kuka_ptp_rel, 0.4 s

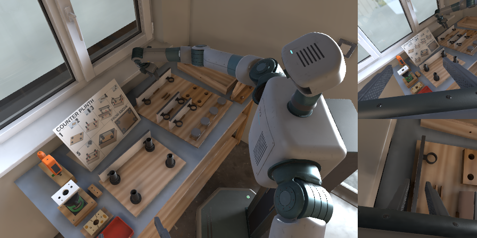R joints 51 52 -49 56 -136 97 119, 578 -707 130, -23 -36 -90, -84 54 0, 40. L joints 27 58 16 122 -69 81 -31, 506 321 546, 44 -80 -41, -90 -38 -21, 128. Torso joints 834. Base. Camera 383 482 1205, 2 -62 -78, -100 -4 0

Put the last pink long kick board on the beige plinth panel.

R: PTP_REL {A1 -1.37, A2 -1.88, A3 -0.41, A4 -3.70, A5 -0.44, A6 -3.59, A7 -0.38}
